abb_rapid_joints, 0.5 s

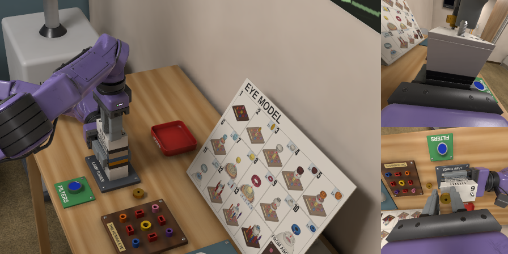R joints 127 15 58 78 -22 -95 71, 543 -56 163, 0 0 -100, -13 99 0, 29. L joints 49 29 122 80 122 56 -99, 555 -43 67, 3 -100 -7, -100 -3 0, 54. Torso joints 637. Camera 228 -1090 998, 36 71 -60, 91 -41 6
T_ROB_R: MoveAbsJ [126.7,14.6,57.7,78.1,-21.6,-95.4,70.7], vmax, fine, tool0;
T_ROB_R: g_MoveTo 29.4;
T_ROB_L: MoveAbsJ [49.0,29.0,121.7,80.3,122.3,56.0,-99.1], vmax, fine, tool0;
T_ROB_L: g_MoveTo 54.0;
Set_torso [637.1];

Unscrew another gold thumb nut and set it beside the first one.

T_ROB_R: MoveAbsJ [125.4,12.7,57.6,73.9,-20.4,-96.8,69.5], vmax, fine, tool0;
T_ROB_R: g_MoveTo 13.6;
T_ROB_L: MoveAbsJ [49.0,29.0,121.7,80.4,122.3,56.0,-99.1], vmax, fine, tool0;
T_ROB_L: g_MoveTo 44.1;
